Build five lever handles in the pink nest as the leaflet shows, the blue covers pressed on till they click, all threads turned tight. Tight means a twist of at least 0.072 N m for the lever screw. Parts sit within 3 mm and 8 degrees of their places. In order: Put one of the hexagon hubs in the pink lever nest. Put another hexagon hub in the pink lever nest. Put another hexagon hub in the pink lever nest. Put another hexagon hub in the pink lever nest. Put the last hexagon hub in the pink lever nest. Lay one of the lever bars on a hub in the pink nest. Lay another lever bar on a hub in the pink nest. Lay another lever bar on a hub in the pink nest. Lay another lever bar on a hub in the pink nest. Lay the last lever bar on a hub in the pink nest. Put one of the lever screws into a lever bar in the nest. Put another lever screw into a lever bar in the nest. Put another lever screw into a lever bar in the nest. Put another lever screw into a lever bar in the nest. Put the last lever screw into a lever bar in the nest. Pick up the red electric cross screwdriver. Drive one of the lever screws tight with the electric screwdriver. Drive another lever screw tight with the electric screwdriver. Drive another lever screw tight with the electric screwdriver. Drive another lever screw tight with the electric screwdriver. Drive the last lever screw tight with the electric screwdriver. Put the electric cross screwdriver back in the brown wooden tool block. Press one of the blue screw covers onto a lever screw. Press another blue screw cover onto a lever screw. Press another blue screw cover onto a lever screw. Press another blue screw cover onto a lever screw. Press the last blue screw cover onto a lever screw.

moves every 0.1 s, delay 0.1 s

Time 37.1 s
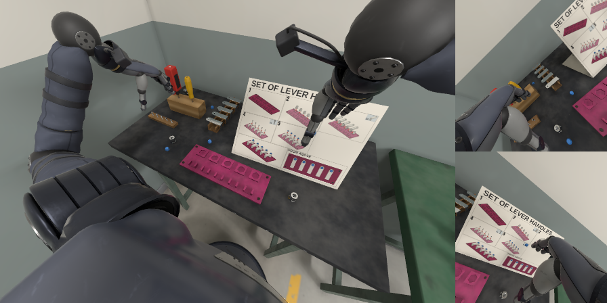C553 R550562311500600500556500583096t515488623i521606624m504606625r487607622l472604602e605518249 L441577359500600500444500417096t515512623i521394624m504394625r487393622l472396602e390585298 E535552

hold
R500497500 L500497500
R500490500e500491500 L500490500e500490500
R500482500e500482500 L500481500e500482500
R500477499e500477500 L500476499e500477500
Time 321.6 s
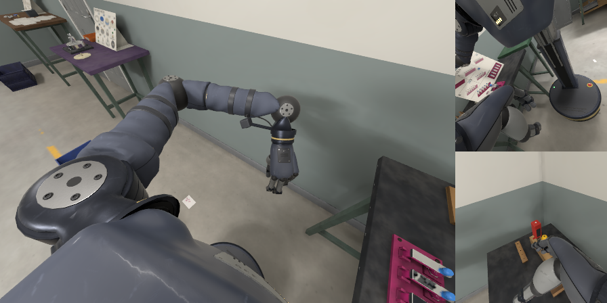C553 R682572245475574563597516519096t515488623i521606624m504606625r487607622l472604602e623577167 L534613301500600501498499600030t515476624i524431625m506430625r490460566l479461559e457564343 E535552

B499498423
B499498426
B499498431
B499498435
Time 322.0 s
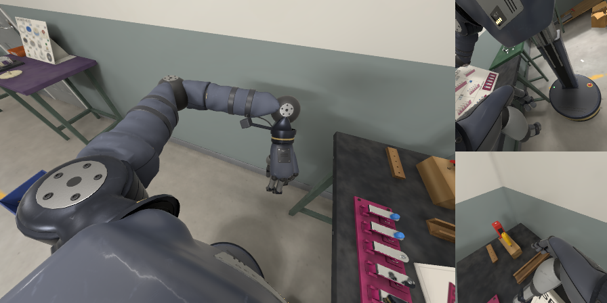C553 R682572245475573563597516519096t515488623i521606624m504606625r487607622l472604602e622577166 L534613301500600501498499600030t515476624i524431625m506430625r490460566l479461559e458564343 E535552

B499498439
B499497445
R499500501 B499497451
B499497458
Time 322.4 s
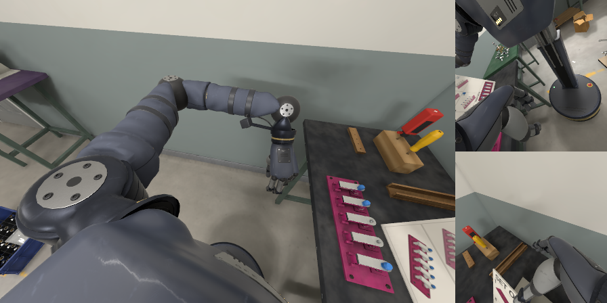C553 R682572245475573563597516519096t515488623i521606624m504606625r487607622l472604602e622577166 L534613301500600501498499600030t515476624i524431625m506430625r490460566l479461559e459564344 E535552

R499500502 L499500501 B499497465
B500497471
R500499501 B500497478
B500497486
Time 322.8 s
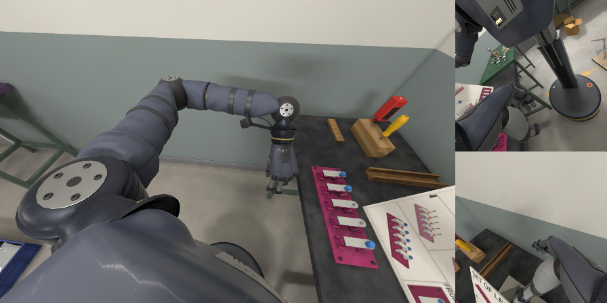C553 R682572246475573563597516519096t515488623i521606624m504606625r487607622l472604602e622577165 L534613302500600501498499600030t515476624i524431625m506430625r490460566l479461559e460564344 E535552

R499500502 L499500501500499500500
hold
hold
hold
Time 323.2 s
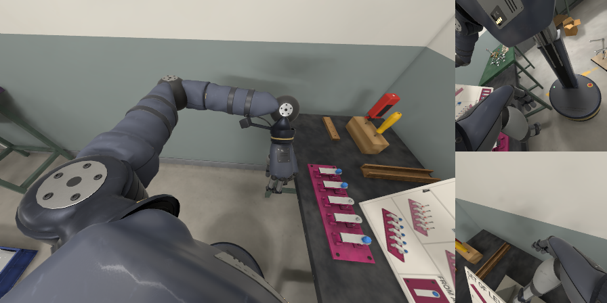C553 R682572246475574563597516519096t515488623i521606624m504606625r487607622l472604602e621577163 L534613302500600501497499600030t515476624i524431625m506430625r490460566l479461559e461564344 E535552

hold
B500500500
hold
Ri501500500m501500500r500484501l500495502
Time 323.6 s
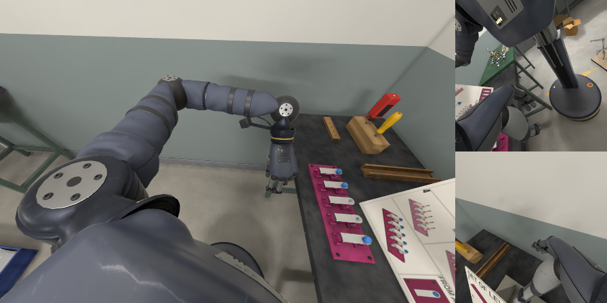C553 R682572246475574563597516519096t515488623i521606624m504606625r487607622l472604602e621577163 L534613302500600501497499600030t515476624i524431625m506430625r490460566l479461559e461564344 E535552

Ri502500500r500456492l502471507
Ri502500500m502500500r502438465l506442491
Rr503452448l507442463
Rr502478458l505467455
